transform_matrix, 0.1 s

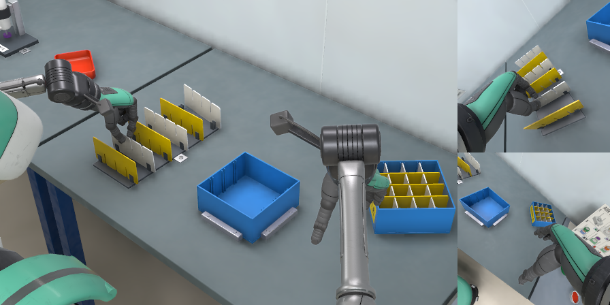R 521 -263 1026, -15 11 -98, 98 18 -13, 96, tips 15 -12 123, 21 106 124, 4 106 125, -13 107 122, -28 104 102. L 570 291 880, 8 1 -100, -100 0 -8, 0, tips 15 -36 125, 16 -57 126, 6 -44 74, -10 -40 66, -21 -39 59. Base. Camera -129 -658 1739, 57 54 -62, 67 -74 -2
right matrix: -0.163 0.975 -0.150 0.521 0.977 0.181 0.112 -0.263 0.136 -0.128 -0.982 1.026; gripper: 0.096; thumb: 0.015 -0.012 0.123; index: 0.021 0.106 0.124; middle: 0.004 0.106 0.125; ring: -0.013 0.107 0.122; little: -0.028 0.104 0.102
left matrix: -0.001 -0.996 0.084 0.570 -1.000 0.002 0.010 0.291 -0.011 -0.084 -0.996 0.880; gripper: 0.000; thumb: 0.015 -0.036 0.125; index: 0.016 -0.057 0.126; middle: 0.006 -0.044 0.074; ring: -0.010 -0.040 0.066; little: -0.021 -0.039 0.059
base: 0.000 0.000 0.000

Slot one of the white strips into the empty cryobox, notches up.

left matrix: 0.000 -0.996 0.085 0.570 -1.000 0.001 0.010 0.292 -0.011 -0.085 -0.996 0.877; thumb: 0.015 -0.041 0.125; index: 0.016 -0.051 0.126; little: -0.020 -0.039 0.059
